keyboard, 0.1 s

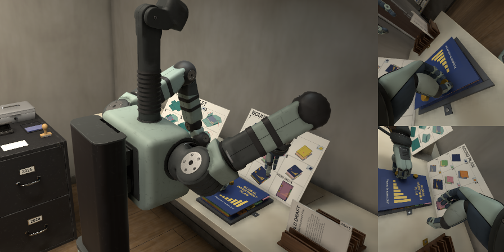R 301 636 1115, -9 99 -5, 21 6 97, 45, tips 13 10 104, 18 68 106, 4 68 105, -10 68 102. L 140 794 1239, -1 100 -1, -82 0 57, 12, tips 21 -27 103, 17 -52 105, 3 -52 105, -11 -48 102. Base. Camera 843, 1 39 92, 100 -3 0

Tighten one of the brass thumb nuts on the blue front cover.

R> x1 L> a1 s1 x12 thumb 5 8 2 index 0 -5 1 middle -1 -3 1
